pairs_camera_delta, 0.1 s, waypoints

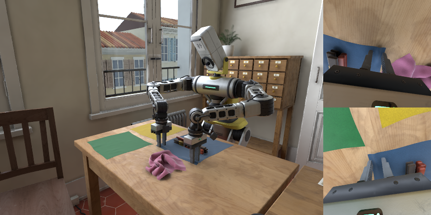R 0 199 1096, 1 97 23, 74 -16 65, 26. L 153 239 927, 1 97 23, -73 16 -66, 25. Base. Camera 1210, -1 -97 -24

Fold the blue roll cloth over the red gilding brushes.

R: position x=+3 y=+3 z=+4 rotation rx=-0.2 ry=+0.1 rz=-0.5 grip=-6 | L: position x=+3 y=+3 z=+4 rotation rx=+0.3 ry=+0.0 rz=-0.2 grip=-5 | base forward=+0 left=+0 turn_left=+0.0
